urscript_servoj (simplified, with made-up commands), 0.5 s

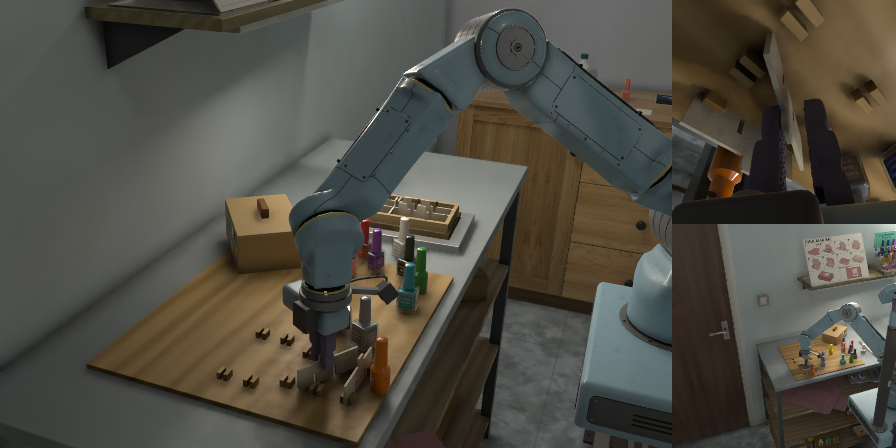R joints -22 48 22 92 -37 53 -18, 514 331 46, -1 0 -100, 85 -53 0, 13. Torso joints 536. Base. Camera 186 1133 634, 34 -85 -41, -93 -37 2
servoj([-0.3799, 0.8345, 0.3916, 1.6079, -0.6483, 0.9171, -0.3060])
rq_move(209)
set_torso([0.536])
set_base([0.000, 0.000, 0.0000])

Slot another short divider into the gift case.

servoj([-0.3799, 0.8339, 0.3915, 1.6096, -0.6479, 0.9159, -0.3052])
rq_move(255)
